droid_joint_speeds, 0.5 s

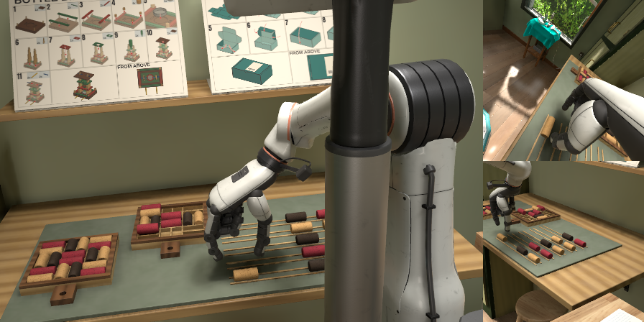R joints 0 -1 116 19 78 -122, 481 135 75, 1 1 -100, 14 99 1, 41, tips 21 23 177, 21 109 178, 9 62 105, -14 57 94, -31 55 84. Torso joints 425. Base. Camera -401 340 629, 90 -23 -36, -27 -96 -6

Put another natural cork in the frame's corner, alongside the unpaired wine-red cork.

[0.04, -0.06, 0.08, 0.00, 0.01, -0.05, 0.70, 0.000, 0.000, 0.000, 0.000, 0.000, 0.000, 0.000, 0.000, 0.000, 0.000, 0.000, 0.000, 0.000, 0.000, 0.000, 0.000, 0.000, 0.000, 0.000]
